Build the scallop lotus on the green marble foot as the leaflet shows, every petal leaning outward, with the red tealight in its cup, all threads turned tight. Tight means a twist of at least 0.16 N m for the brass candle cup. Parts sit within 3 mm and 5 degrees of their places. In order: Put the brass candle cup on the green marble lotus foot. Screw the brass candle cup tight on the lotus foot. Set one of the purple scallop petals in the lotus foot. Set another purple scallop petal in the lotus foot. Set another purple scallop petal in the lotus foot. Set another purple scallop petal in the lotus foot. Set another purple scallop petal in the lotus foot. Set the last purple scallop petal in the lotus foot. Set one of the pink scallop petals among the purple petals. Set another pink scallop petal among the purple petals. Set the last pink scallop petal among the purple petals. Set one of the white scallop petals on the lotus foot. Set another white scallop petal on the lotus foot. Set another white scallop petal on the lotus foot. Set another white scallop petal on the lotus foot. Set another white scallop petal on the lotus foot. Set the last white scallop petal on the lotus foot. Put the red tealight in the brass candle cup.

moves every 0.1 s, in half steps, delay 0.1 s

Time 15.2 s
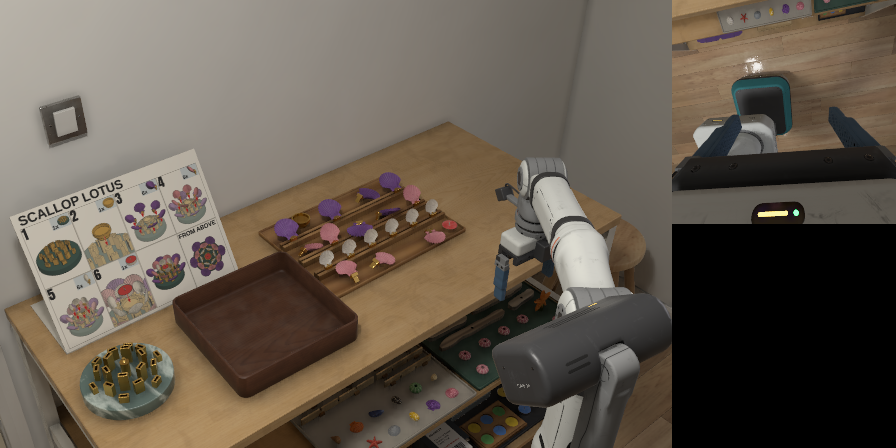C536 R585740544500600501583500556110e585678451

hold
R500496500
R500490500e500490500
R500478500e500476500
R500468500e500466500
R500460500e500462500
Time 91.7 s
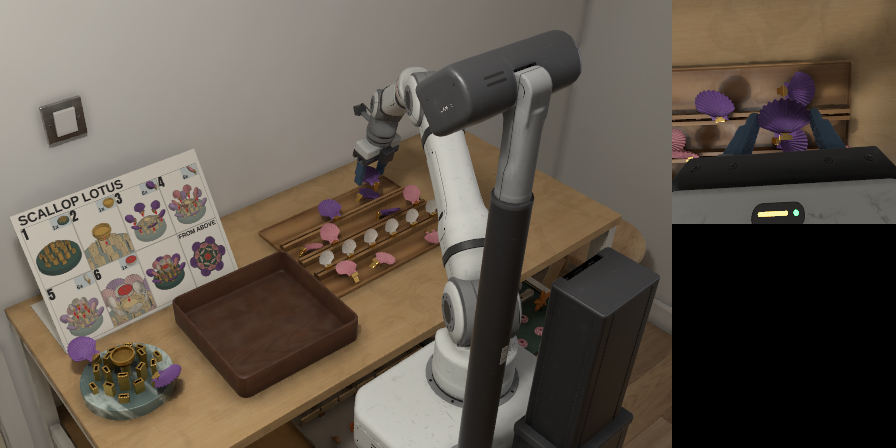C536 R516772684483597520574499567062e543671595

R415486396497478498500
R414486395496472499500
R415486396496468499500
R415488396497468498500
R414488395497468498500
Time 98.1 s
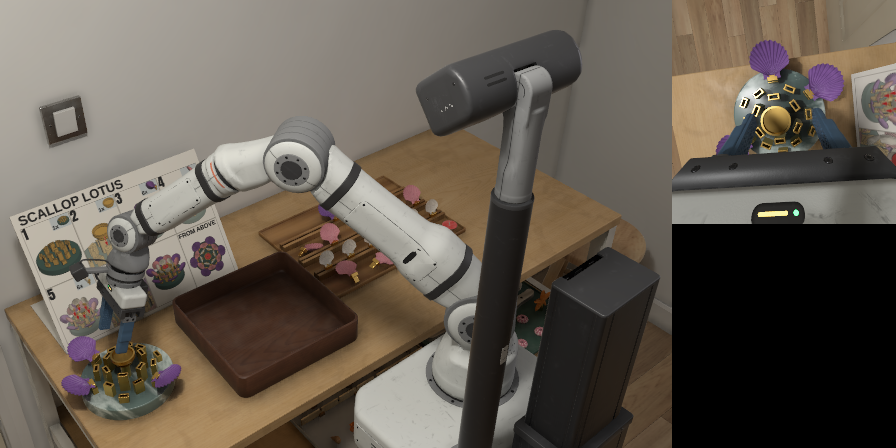C536 R395765538473594480444502583070e486660530

R587500608500540483500
R586506610503546480500
R586510610504550478500
R586510610505550479500
R586510610505550479500
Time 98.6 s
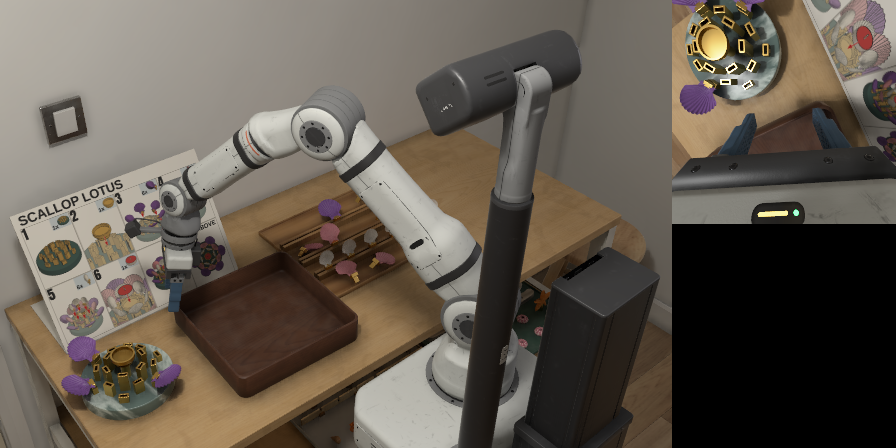C536 R418765566482598489479507598070e496654541

R586510610504552481500
R587510608505552484500
R587512608504552488500
R584510609503552490500
R584510609502552494500
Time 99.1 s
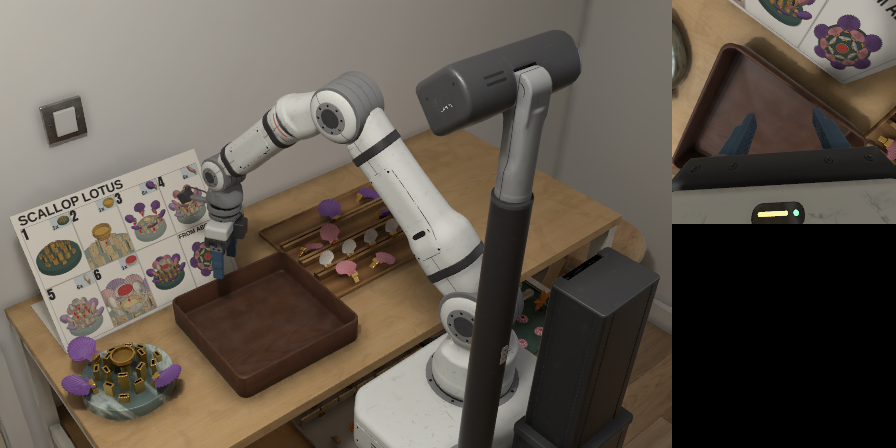C536 R441768595493600497527504596070e504653553

R582510608502552497500
R584510606500552500500
R581510606499552502500
R581510606500550503500
R581510606502550504500
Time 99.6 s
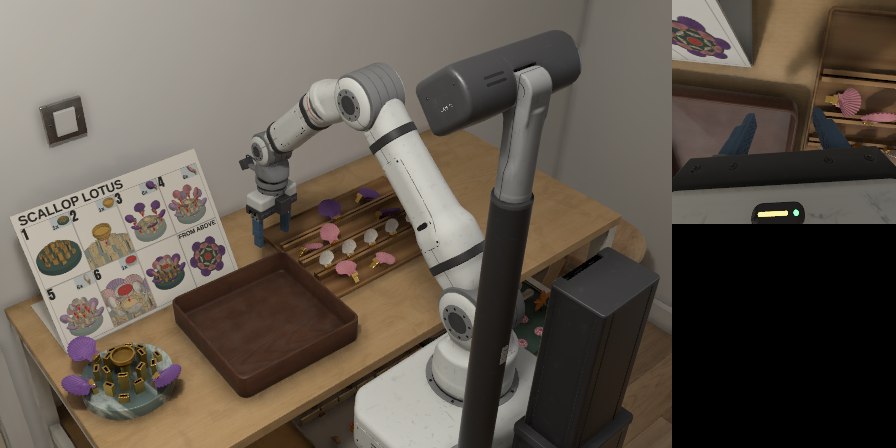C536 R464771624495600499569504572070e514656568

R581508606502552507500
R581510606502552507500
R581510606504550505500
R580510608504550505500
R581508609505548506500
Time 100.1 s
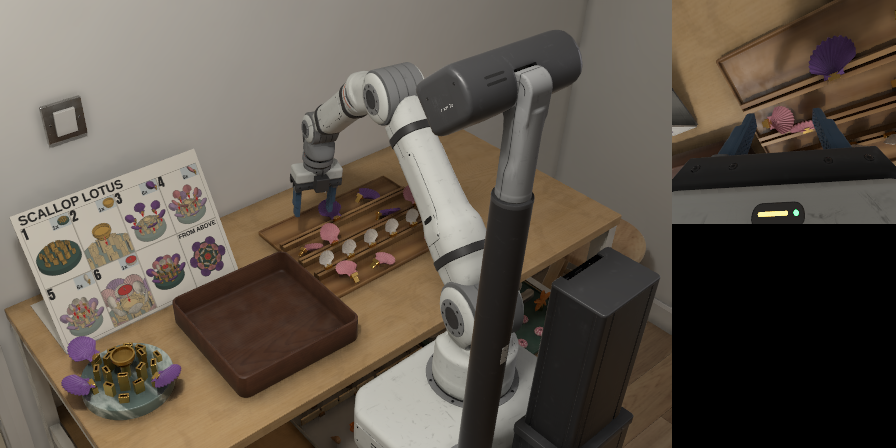C536 R486773653490599504594508532070e525662582

R582510608505544504500
R581510606503538502500
R581510606503530502500
R577512601503522502500
R568514587503514500500
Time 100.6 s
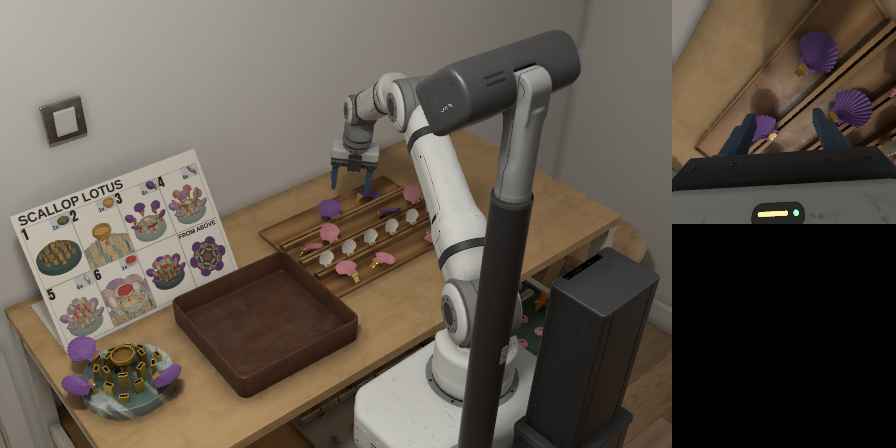C536 R508776682489599511599512495070e536676596

R549518568503508500500
R528520543
R513516522
R504508508
hold
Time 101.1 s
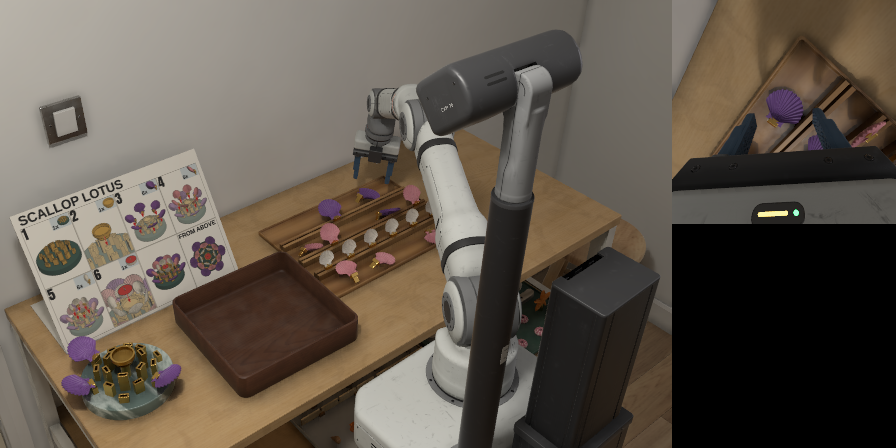C536 R520780698489599513598512488070e542690605

hold
hold
R495486496500500500472
R490474493498504499500
R482474487496526495500
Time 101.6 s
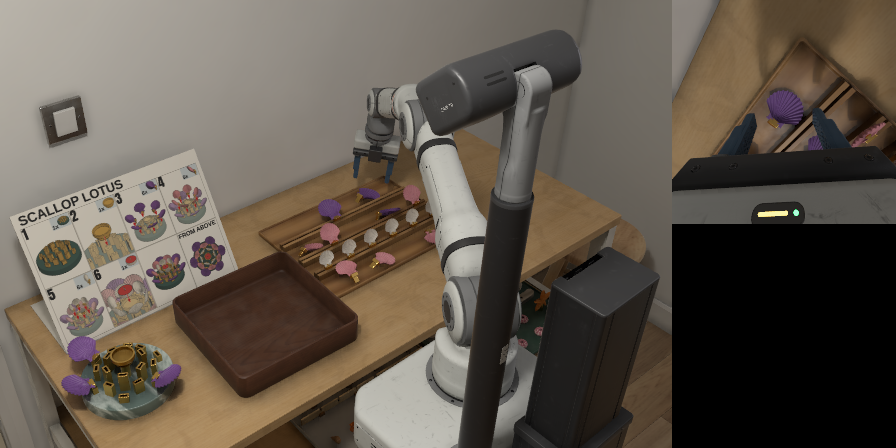C536 R520779698490599513598512487070e542690605

R474484481494550491500
R471494476495566489500
R472500474495572489500
R477504478498566489500
R480510483500554490500
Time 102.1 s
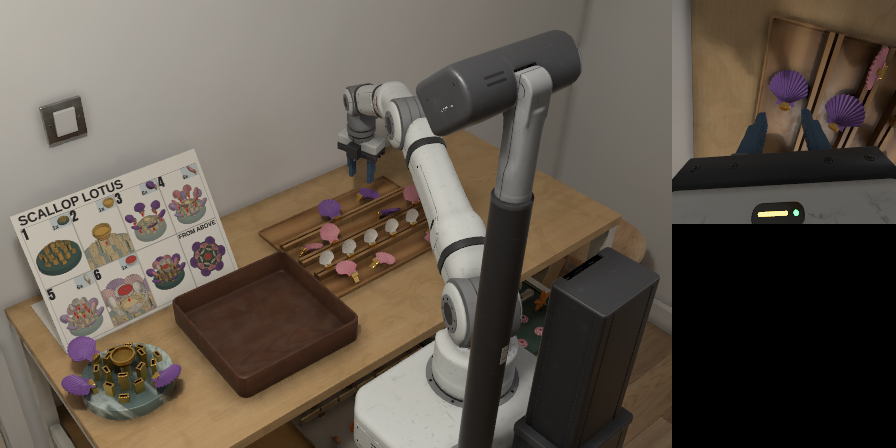C536 R513776692504599510580503440042e535687602

R485516489500536493500
R490518493500518497500
R495512496500508500500
hold
hold
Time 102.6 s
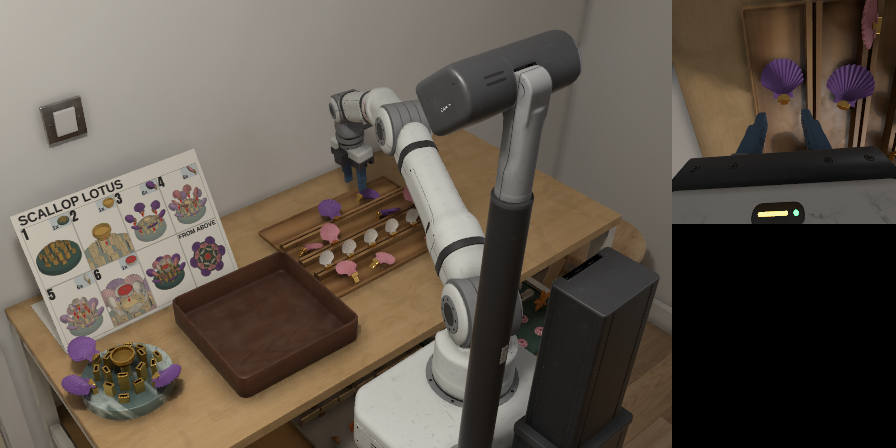C536 R510780690510599508563500423042e531690602

hold
R503516500502500497485
R503532500504500495500
R502542501
R502542504502500497500
R505534504
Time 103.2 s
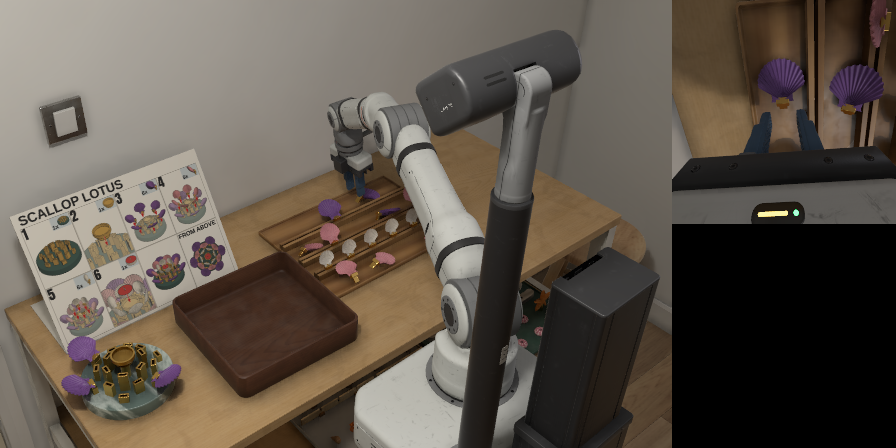C536 R510786690512599510563500423027e530693603

R503524502
R503512502
hold
hold
R498500499502500501481
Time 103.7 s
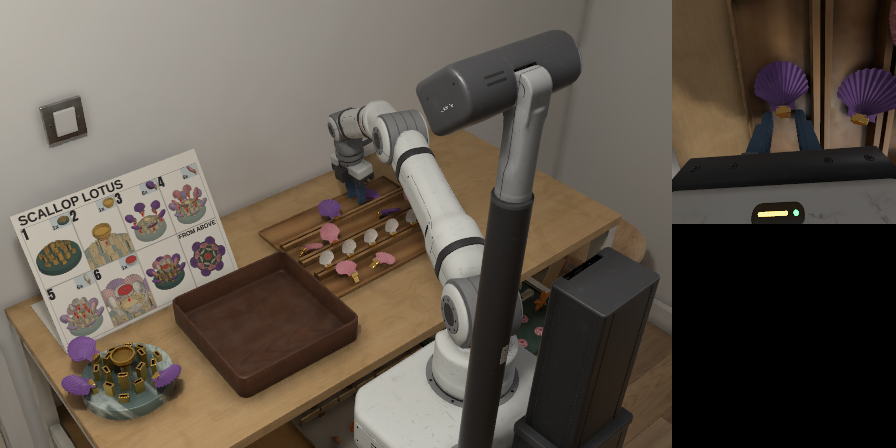C536 R511792691513599511563500423027e529697604

hold
hold
hold
hold
hold
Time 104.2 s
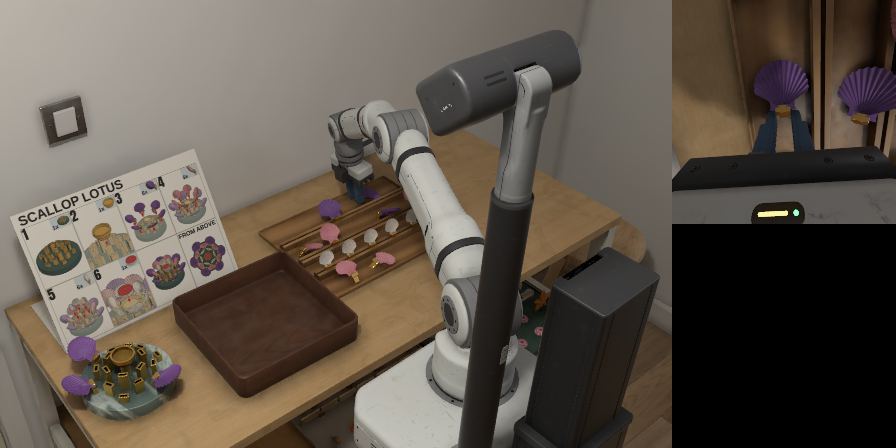C536 R511792691513599511563501423017e529696604

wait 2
R501486498
R502472497
R507462480498500499500
R511462461500500497500
R515474449501500496500
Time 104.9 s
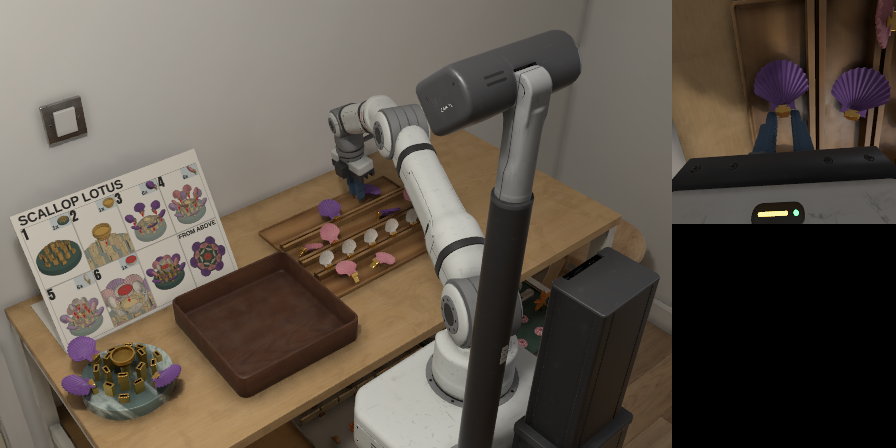C536 R512787689513599511563500423017e530691602

R517492450
R512510464500500497500
R507516480
R502516494
R501516498
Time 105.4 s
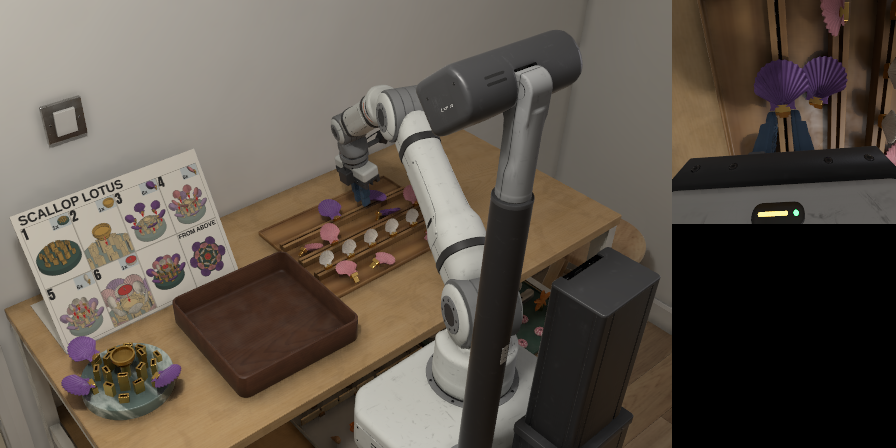C536 R515786679515598512563499423017e531680597

hold
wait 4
R500502500
hold
hold
R500502500500500500510
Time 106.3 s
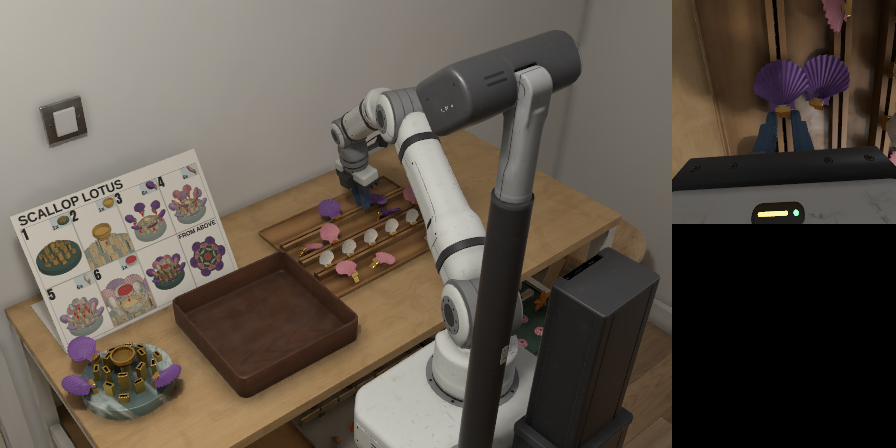C536 R515788679516598512563499423017e530681598

R500502500500500500507
hold
hold
R500490500
R498476499
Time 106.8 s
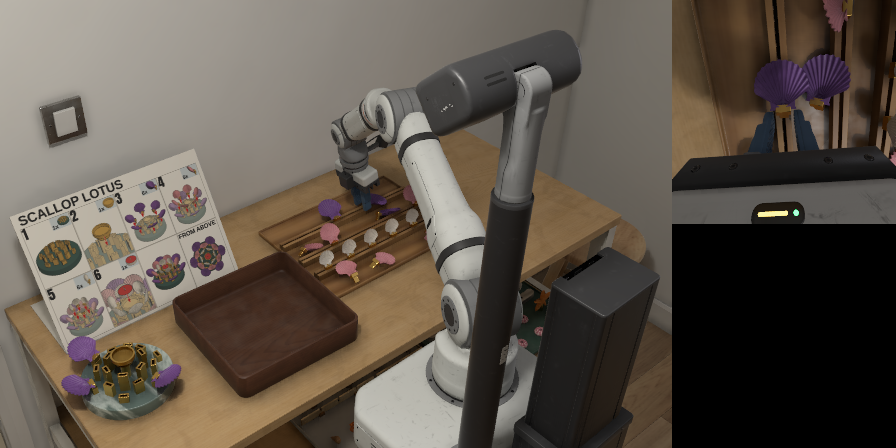C536 R515788679516598511563499423024e530681598

R506460505494500508500
R523448517482502521500
R536452529474502533540
R538468533470500538540
R530488527476500532540
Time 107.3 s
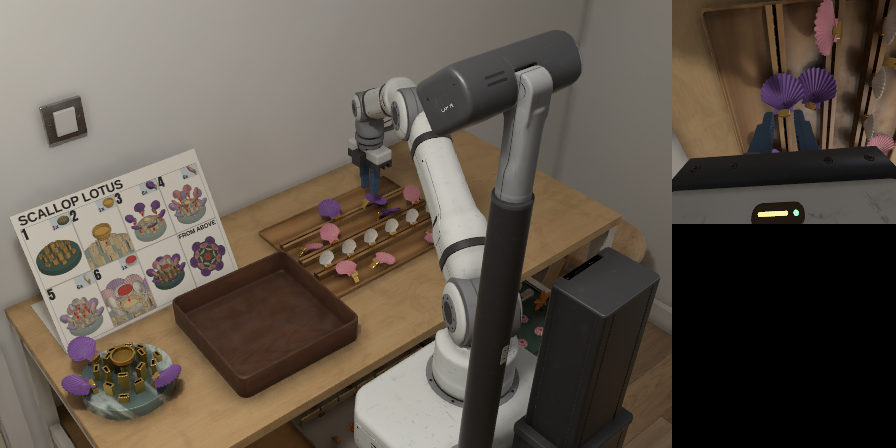C536 R520777683498600498563499422029e538681600

R521506518486500519540
R511510508494500508533
hold
R503500500
R503500500
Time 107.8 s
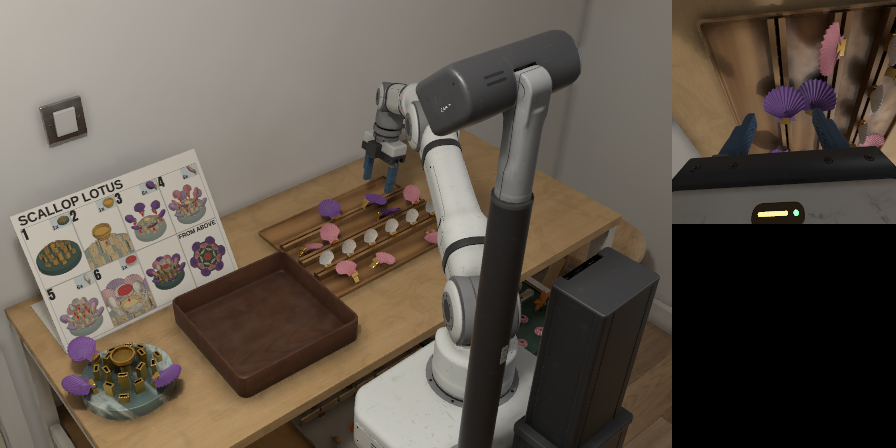C536 R524778686486598489563500422074e545691606

hold
R498508499499500502500
R497522498495500506500
R495534496494500508500
R496540495
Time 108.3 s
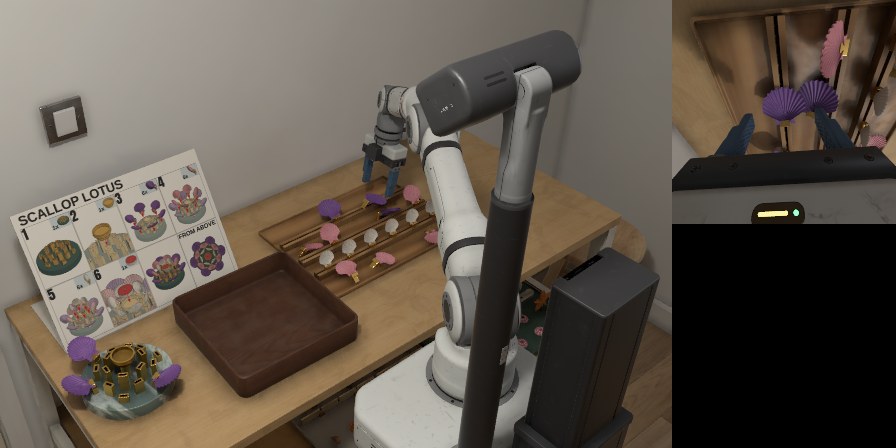C536 R523781686483598487563500422075e545693606

R495534494498500503500
R496526495
R498516499
R498508499
R498502499
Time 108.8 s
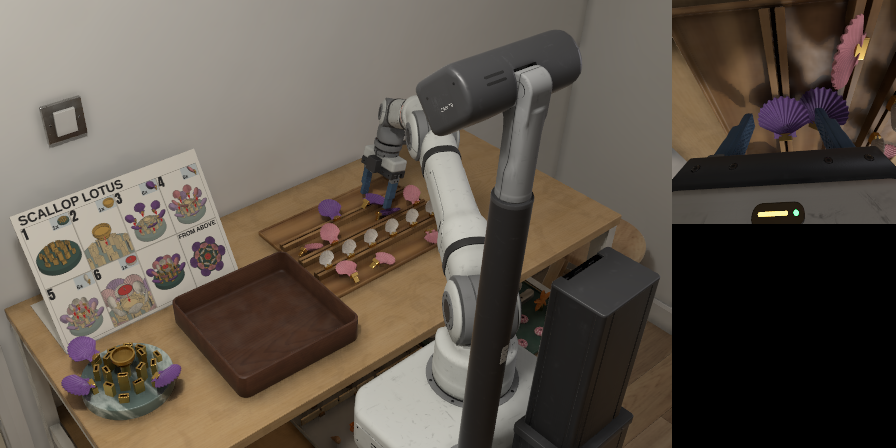C536 R522788685481597485563500422075e546698608

hold
hold
R500498500500500500476
hold
hold
hold
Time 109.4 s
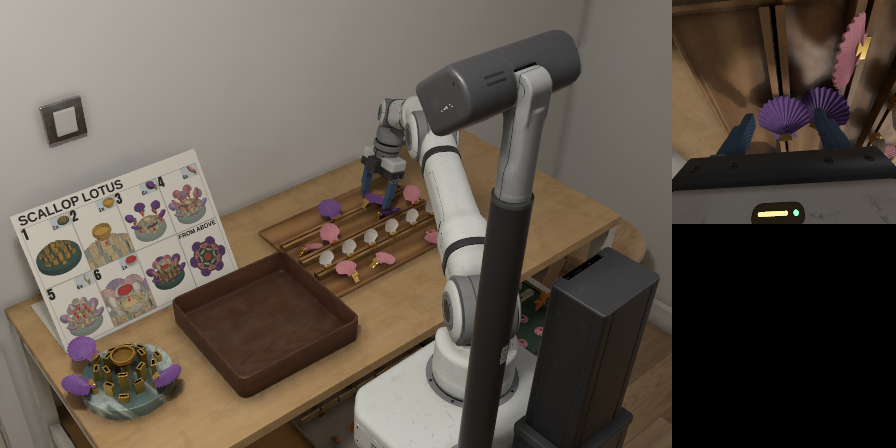C536 R522788685481597485563500422068e545698608

hold
hold
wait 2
R498482499
R495464494
R480450470500498500500
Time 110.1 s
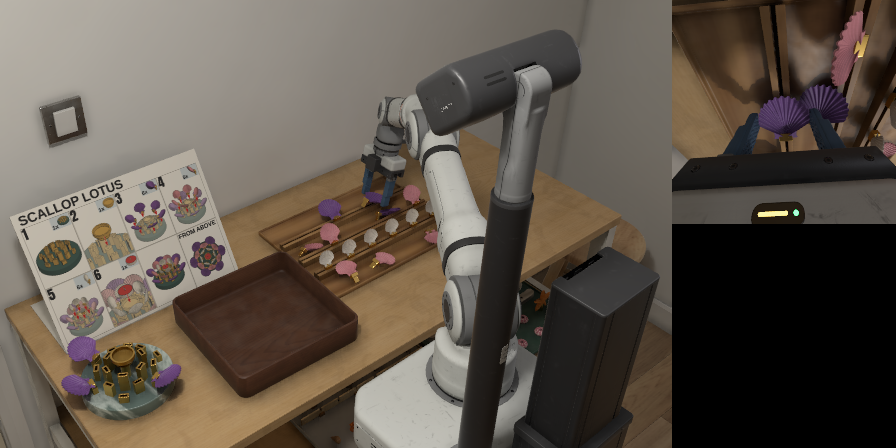C536 R522786685481597485563500422062e545697608

R461446442500492500500
R442452417502482501500
R432466403503470502500
R428478395502456504500
R428484392502442507500
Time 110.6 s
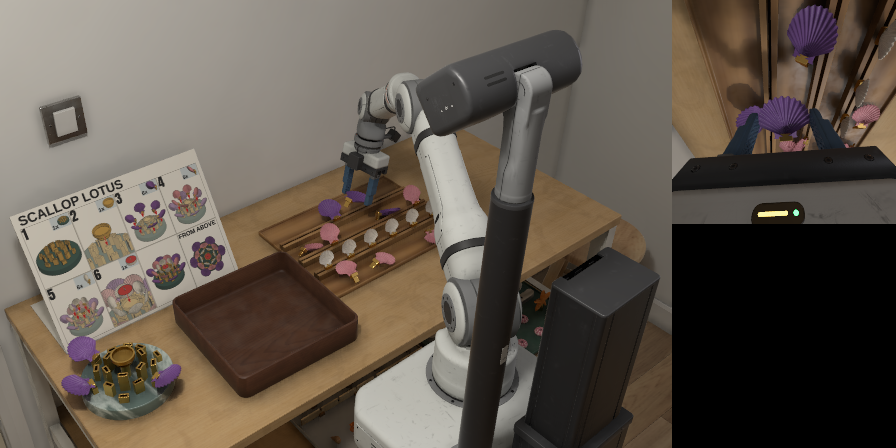C536 R508775665482597484575503434062e539676597

R428490392503428510500
R428492392505418511500
R426492394505414514500
R426492394504412515500
R429492394501412516500
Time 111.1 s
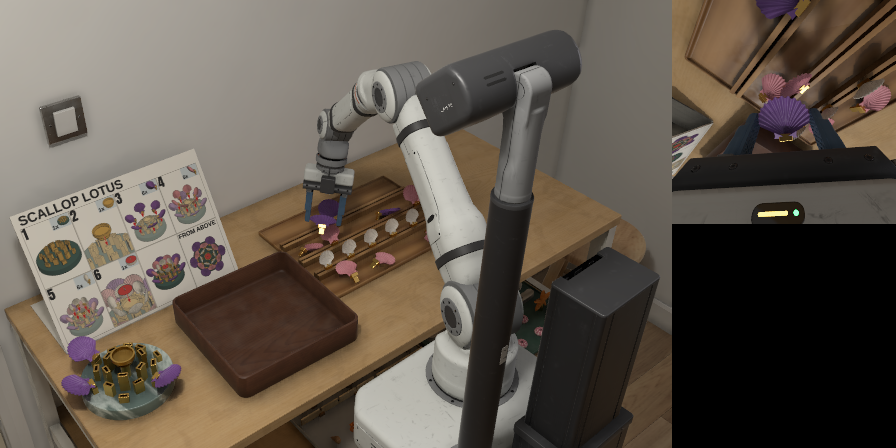C536 R488773637487597478599513500062e528662583

R428492395500412517500
R426492394499412519500
R428494392497412520500
R426492394498412523500
R428492395498412523500
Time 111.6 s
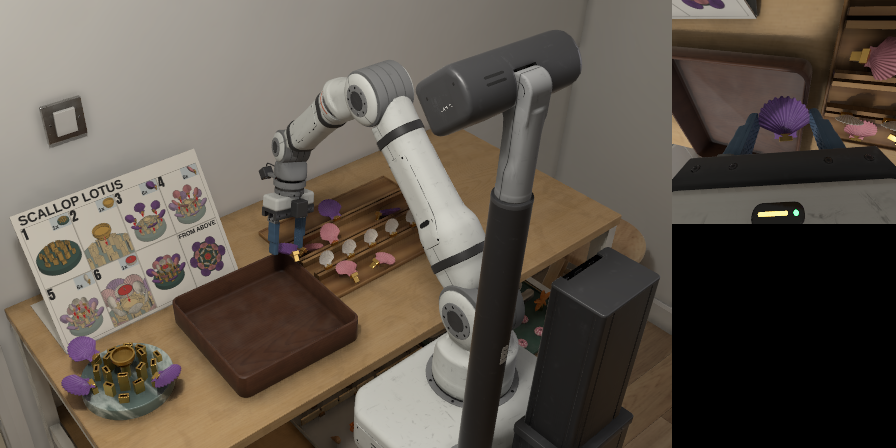C536 R468771608493595470563528572062e517656570

R428492395497412525500
R426492394494414525500
R428492392493414527500
R428494392493414527500
R426494394493416530500
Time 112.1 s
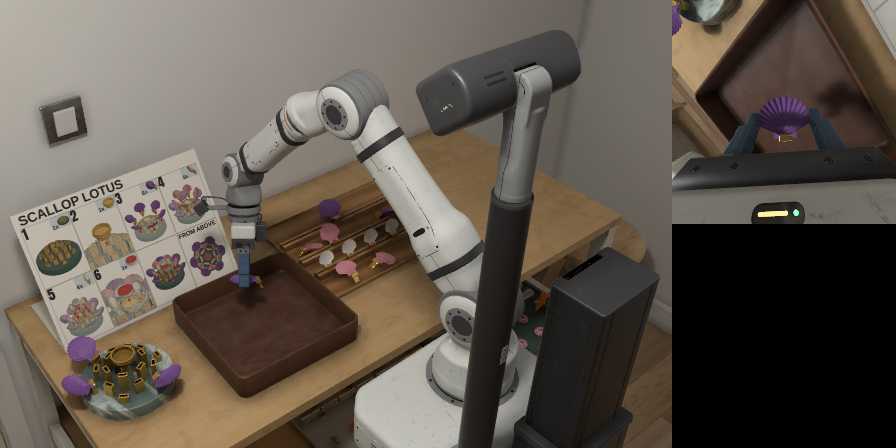C536 R448769579498593463483536592062e505655558

R428492395492416531500
R428492395489416532500
R426494394488418533500
R426494394488420533500
R428492395488422533500
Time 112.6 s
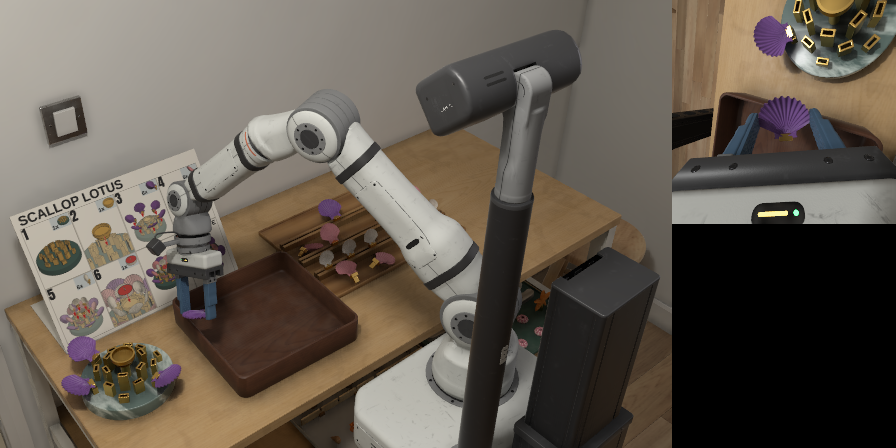C536 R428767550504590457416526547062e494658545

R426492394486430532500
R425496396489440529500
R427502397491454523500
R430508399493466517500
R438522415495480511500
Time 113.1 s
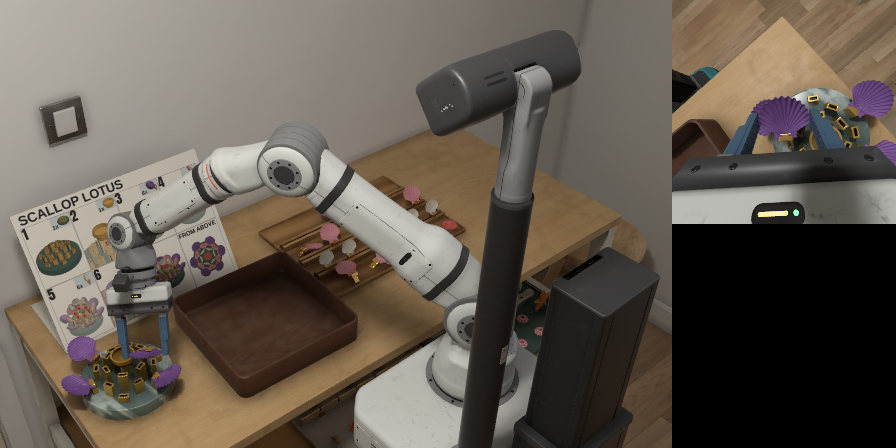C536 R409767522508587452400504492062e482666533

R453534436498492506500
R473536465499498502500
R489530487
R498518499
R500506500
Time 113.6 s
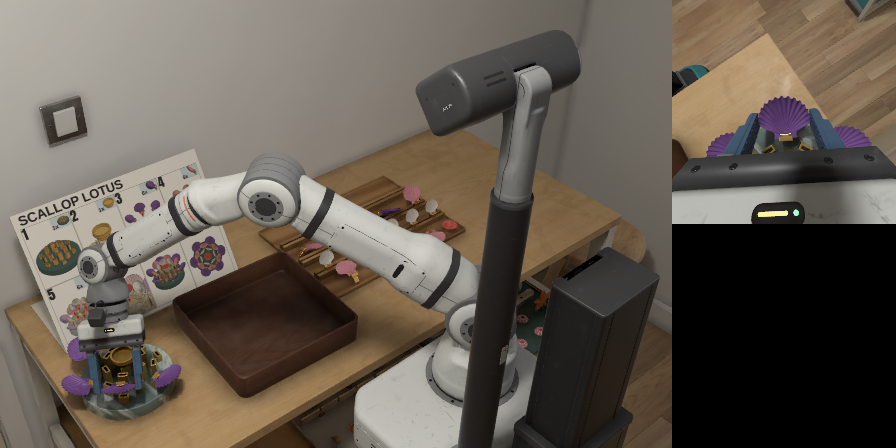C536 R400774510508587451401501484062e474676526

hold
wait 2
R501504498502500501500
R501508498
R501508498
R502510501
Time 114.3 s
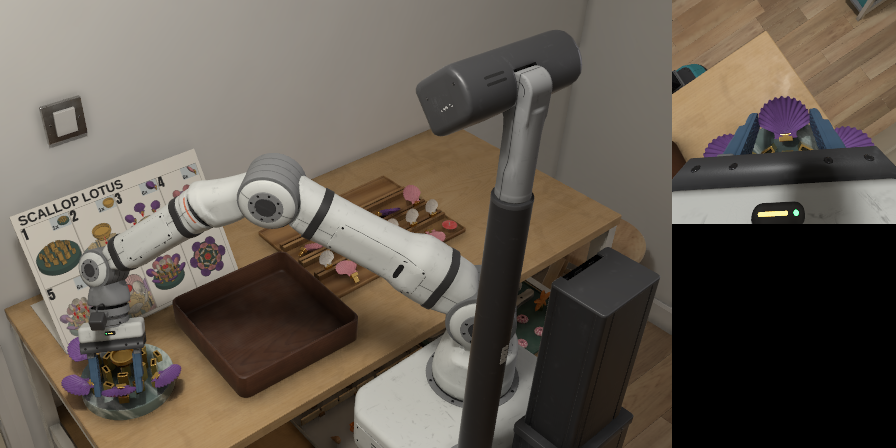C536 R400776510508587451401500485062e473677526

R502510501
R500510500
R500508500
R500508500
R500510500
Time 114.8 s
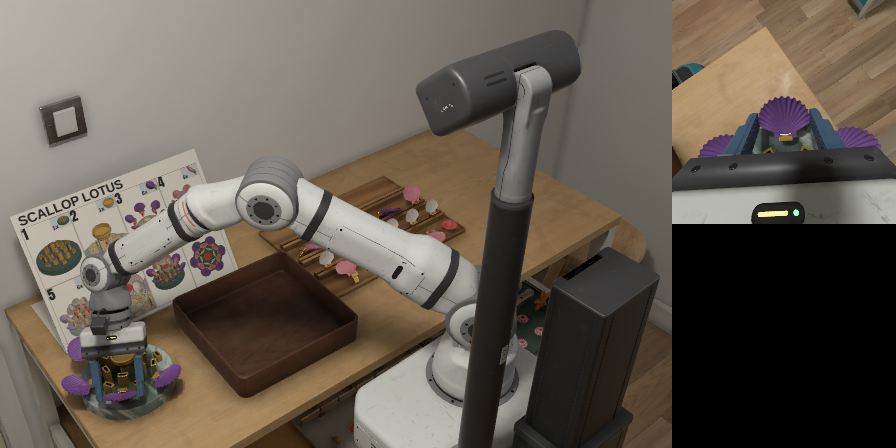C536 R400778510508587451401500485062e473678526

R500510500
hold
hold
R501504498500500500510
R501504498500500500508
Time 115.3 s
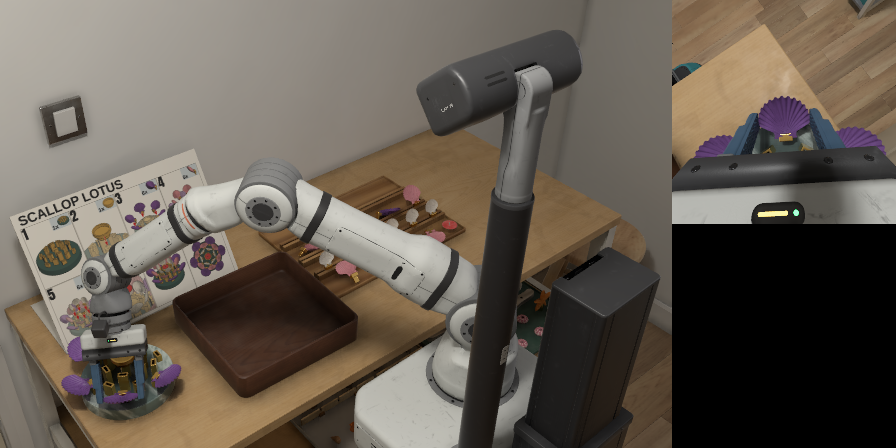C536 R400780510507587451401500485062e472679526

hold
R500502500
R499490504
R498476513
R504460532501502498500
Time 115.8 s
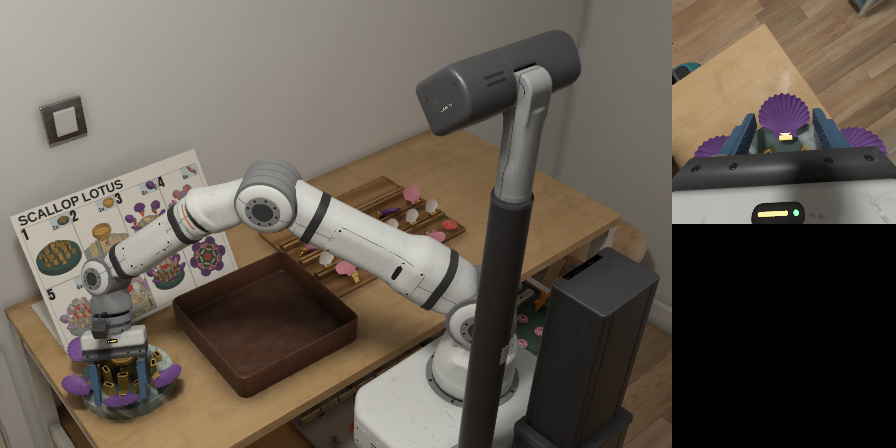C536 R400780510507587451401500485070e472679526

R515444561
R531442587502508497506
R547456604505516494500
R559472613511528488500
R565482617516540485500
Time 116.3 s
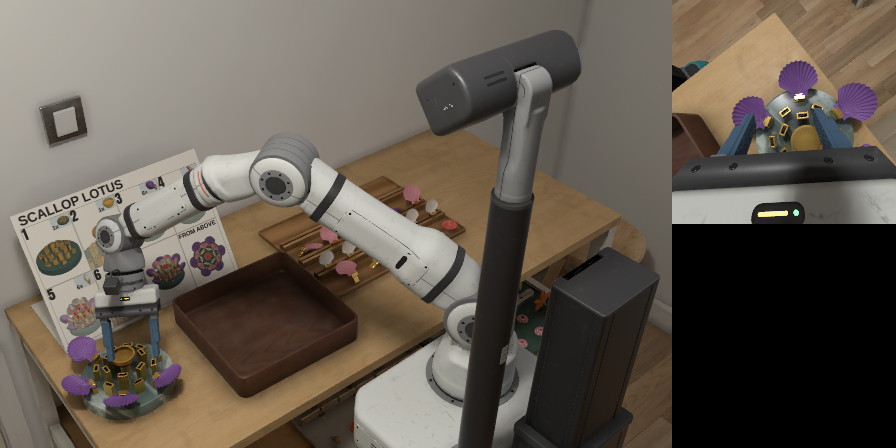C536 R406767528507588453400503491076e479670534

R569492615519552481500
R572500615521560478500
R572504615523564479500
R572506615523566482500
R575508614521568485500
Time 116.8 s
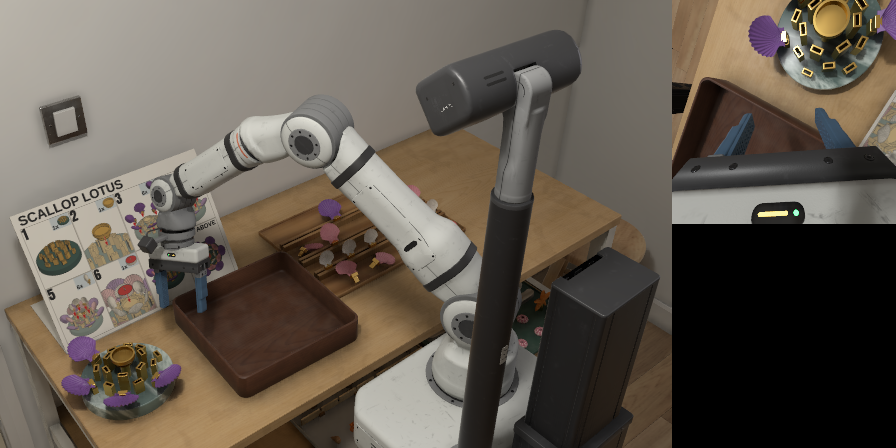C536 R425766559502594466410517541076e493659545

R575508614519570487500
R574508616520570490500
R572508615519570491500
R575508614518570493500
R575508614517570497500
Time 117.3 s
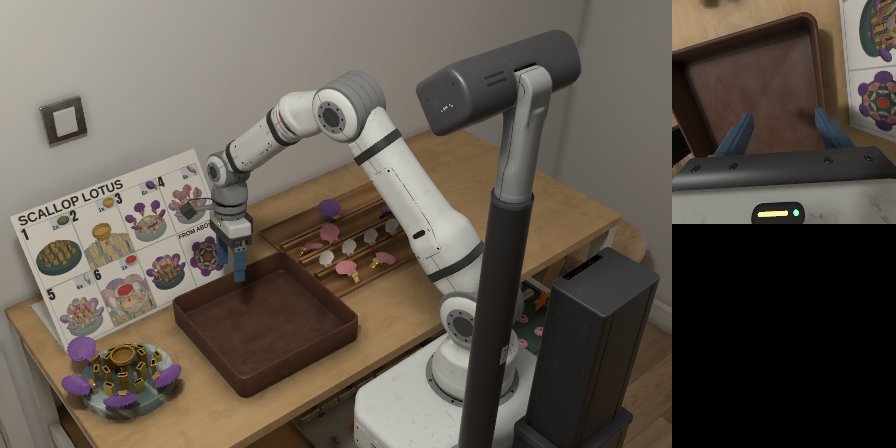C536 R445768590496598483456513589076e505653555

R572508615517570500500
R572508615516570502500
R574508616514572505500
R574506616514572508500
R574506616513570509500
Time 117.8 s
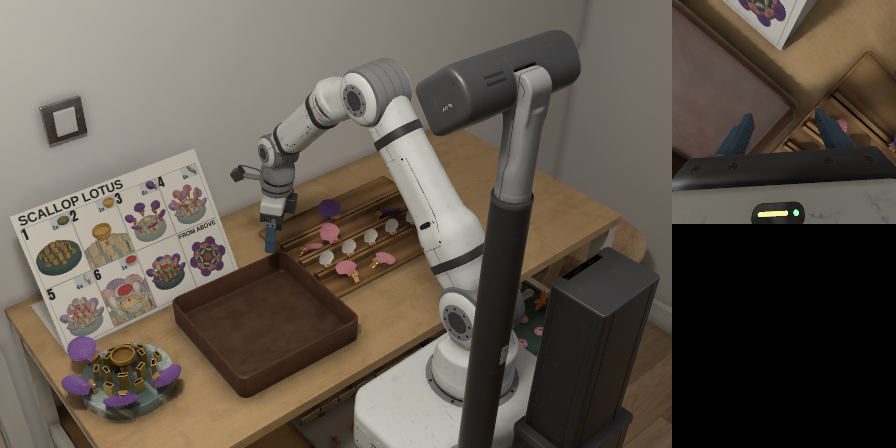C536 R465770621490599501520501598076e516652565

R572506615511568513500
R572508615509560514500
R573508613507548510500
R569510605506536509500
R557514591504522505500
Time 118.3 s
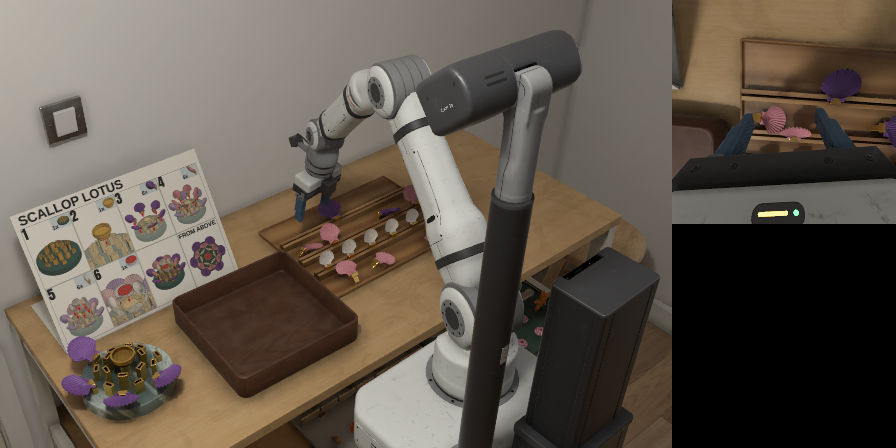C536 R485771652484597517570499571076e527656577

R541516570503512502500
R524518545
R512514521
R504506508
hold
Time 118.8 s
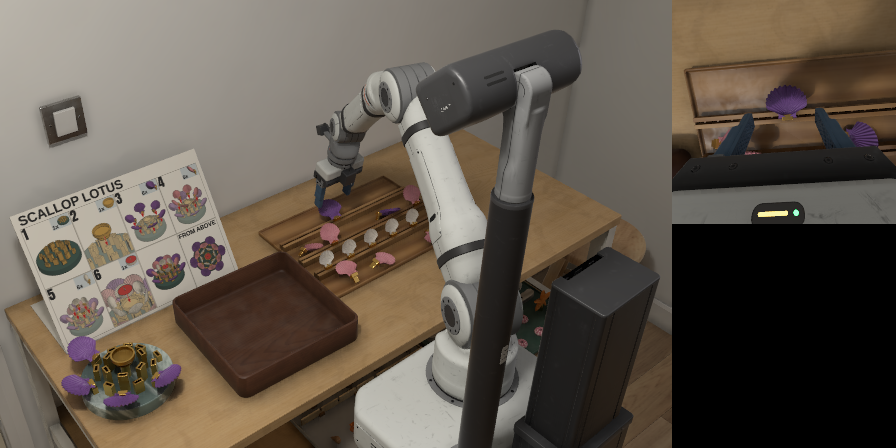C536 R495776668484597520578500563076e531664586

hold
R498516503
R496532509
R493540512
R495540511
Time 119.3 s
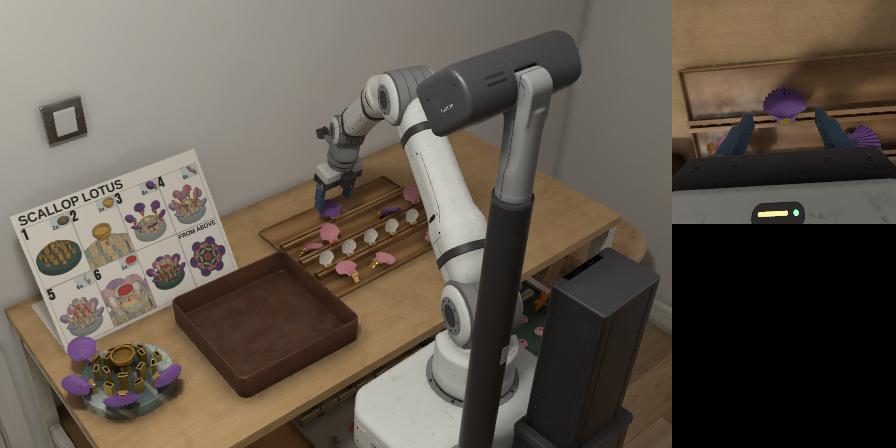C536 R495779669484597521578500563076e531666588

R495532506
R496522505
R498512503
hold
R500500500
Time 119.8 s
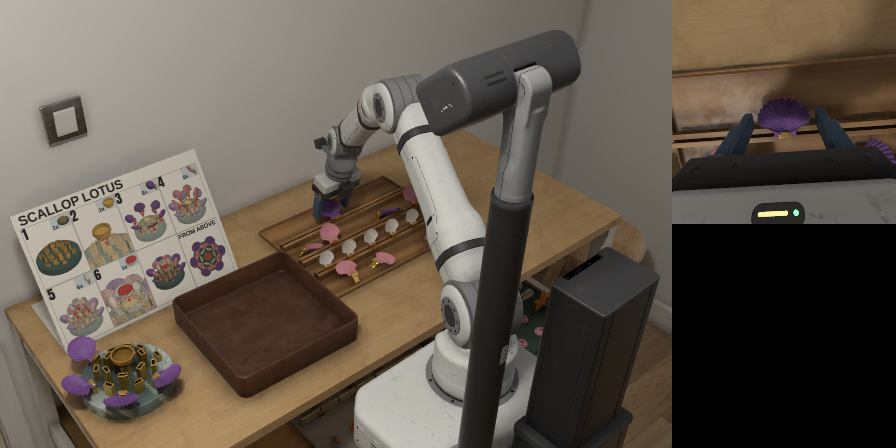C536 R494787671484597521578500563076e529672591

R500500500499500502476
hold
hold
hold
hold
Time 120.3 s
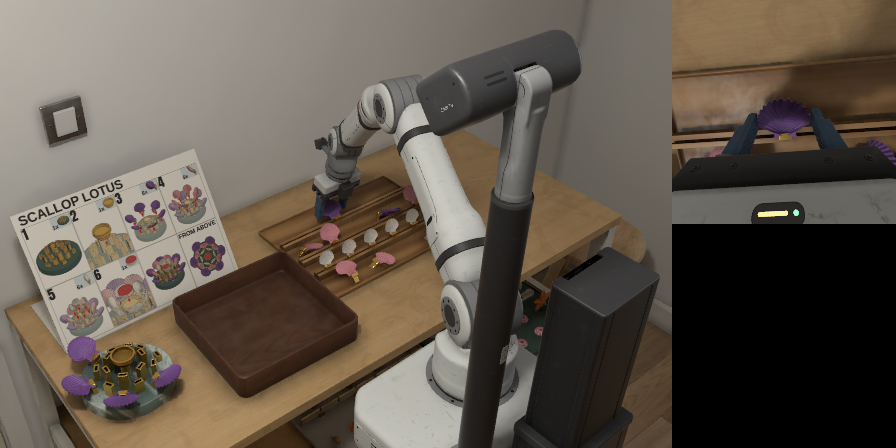C536 R494787671483597520578500563063e529672592

hold
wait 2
R500482500
R497466500
R494452495
R485448484
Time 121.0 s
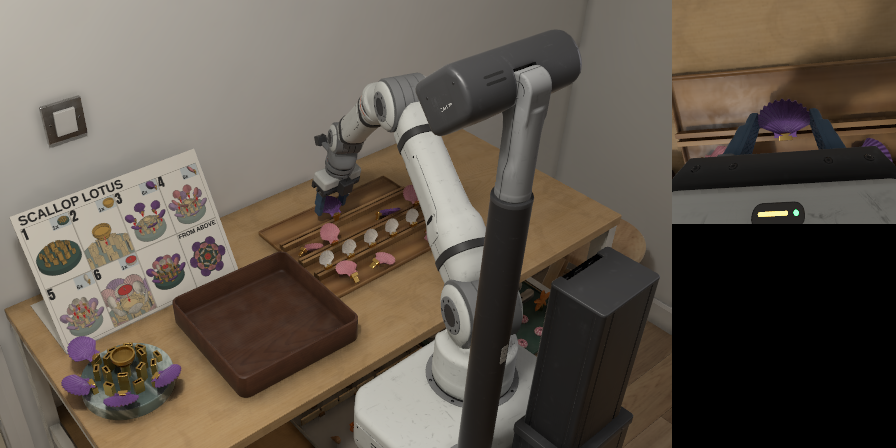C536 R494783671483596520578500563062e529671591

R465454452500504500500
R446468418498510499500
R435480400497520498500
R434486394497530498500
R435490393497540498500
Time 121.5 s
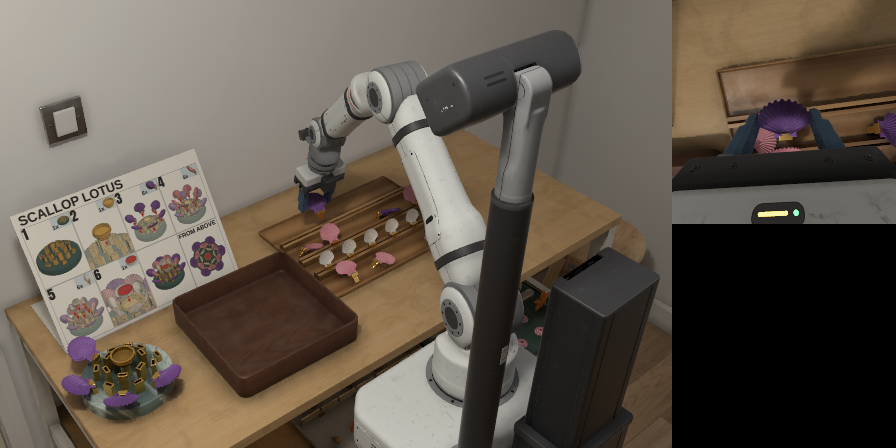C536 R483773656486597521583500556062e525660579

R433490391495546496500
R433492391495548496500
R435492393498548496500
R435492393500550497500
R433490391500550497500
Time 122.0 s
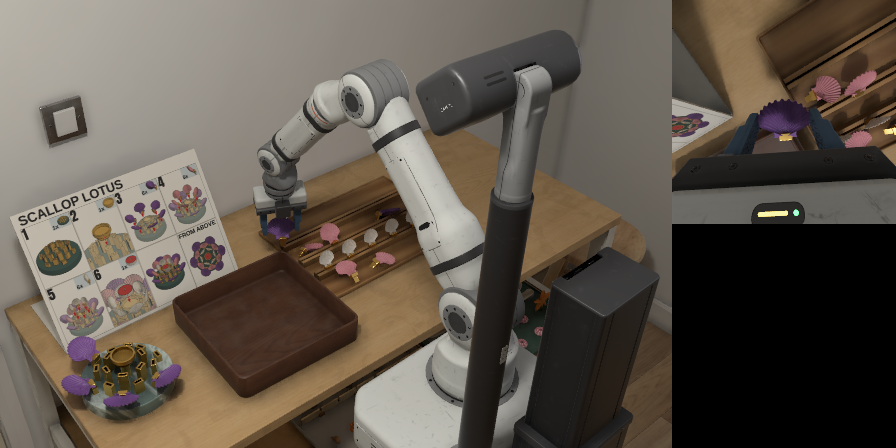C536 R465771627497598522598499519062e513653563

R433492391501550498500
R434492394502550497500
R434492394504550498500
R435492393506548499500
R435490393507548498500
